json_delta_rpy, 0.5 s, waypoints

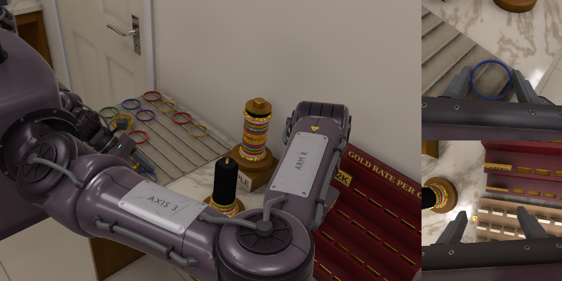R 474 -345 168, 19 20 -96, 21 -97 -16, 78. L 371 73 24, 43 -63 -65, -83 -56 0, 65. Base. Camera -62 -659 797, 54 59 -61, 76 -65 5

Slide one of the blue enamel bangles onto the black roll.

{"right": {"position": {"x": -0.2, "y": 0.0, "z": 0.1}}, "left": {"position": {"x": 47.7, "y": -49.2, "z": 128.9}, "rotation": {"roll": 0.0, "pitch": -0.4, "yaw": -2.5}, "grip": 0.56}, "base": {"forward": 0.1, "left": 0.0, "turn_left": 0.0}}
